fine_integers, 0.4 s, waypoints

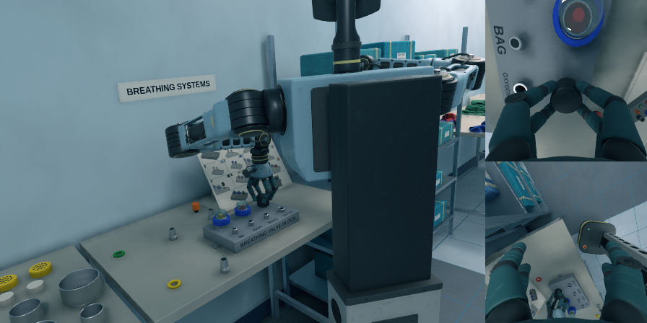R 434 -242 294, 0 0 -100, -99 -13 0, 112, tips 19 -66 131, 19 66 131, -19 66 131, -19 -66 131. L 434 153 78, -1 1 -100, 77 64 0, 25, tips 19 21 131, 19 -20 131, -19 -21 131, -19 21 131. Base. Camera -715 357 525, 96 -12 -25, -15 -99 -9
43413,-24217,29448,23594,-20739,-7,11170,1857,-6587,13115,1857,6572,13120,-1857,6572,13121,-1857,-6570,13121,43397,15317,7816,-13290,-28370,-45,2503,1872,2094,13067,1857,-2029,13085,-1857,-2051,13062,-1857,2086,13102,0,0,0

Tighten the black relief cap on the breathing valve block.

43398,-24228,29454,23593,-20738,8,11170,1857,-6583,13116,1857,6567,13122,-1857,6567,13123,-1857,-6567,13122,43358,15299,7873,-25985,-17510,-28,946,1878,788,12617,1857,-28,12284,-1857,55,12259,-1857,-118,12201,-9,-7,-2
